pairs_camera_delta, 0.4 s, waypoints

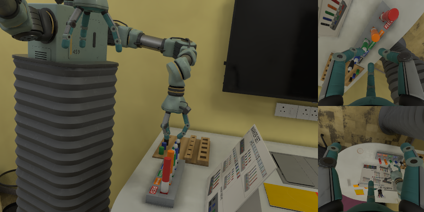R -193 -170 774, -9 97 22, 52 -14 84, 142, tips 0 -82 147, 71 41 147, -71 41 147. L 47 105 1038, -9 97 22, -58 13 -80, 41, tips 0 29 146, 24 -14 146, -25 -14 146. Base. Camera 534, 9 -97 -21

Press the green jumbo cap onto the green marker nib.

R: position x=+1 y=-1 z=+2 | L: position x=-13 y=+6 z=+158 grip=+1 thumb thumb_x=+0 thumb_y=+0 thumb_z=+0 index index_x=+0 index_y=-1 index_z=+0 middle middle_x=+0 middle_y=+0 middle_z=+0 | base forward=+0 left=+0 turn_left=+0.0
